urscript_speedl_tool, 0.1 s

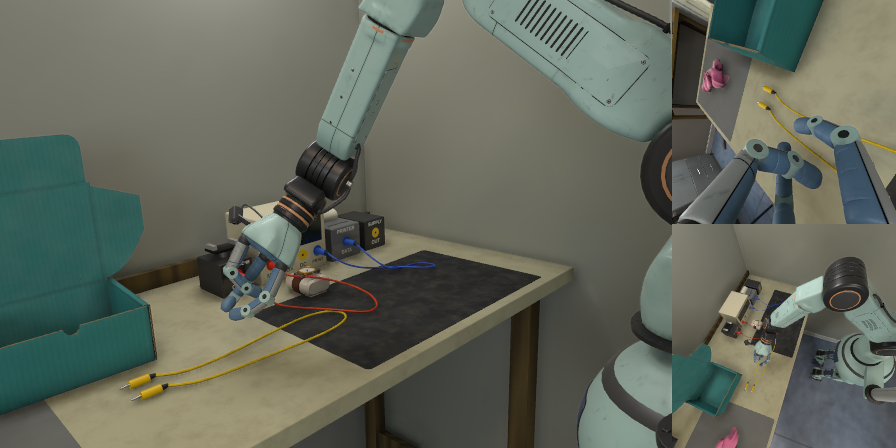R -176 303 759, -62 71 -34, 63 71 33, 31, tips 0 28 102, 19 11 146, -18 11 146. Base. Camera 391, -1 24 97, 100 5 0

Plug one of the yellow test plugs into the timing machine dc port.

speedl(in_tool([-0.086, -0.065, 0.131, -0.01, -0.39, -0.39]), a=5)
rq_move(200)
set_thumb([0.000, 0.000, 0.000])
set_index([0.000, 0.000, 0.000])
set_middle([0.000, 0.000, 0.000])
set_base([0.000, 0.000, 0.00])
